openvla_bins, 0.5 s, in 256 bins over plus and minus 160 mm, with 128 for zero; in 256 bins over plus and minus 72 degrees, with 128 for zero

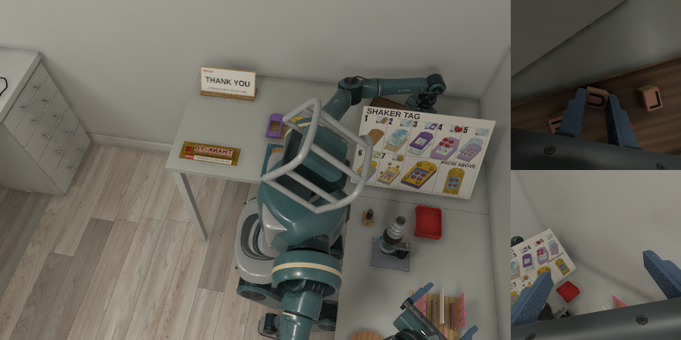R 429 308 977, 79 -42 45, 61 65 -45, 110. L 598 -170 1719, -18 63 75, -54 -71 46, 25. Base. Camera 1434, -6 -53 -85

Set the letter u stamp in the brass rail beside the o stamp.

128 128 128 128 128 128 255 115 102 93 125 103 87 0 128 128 128
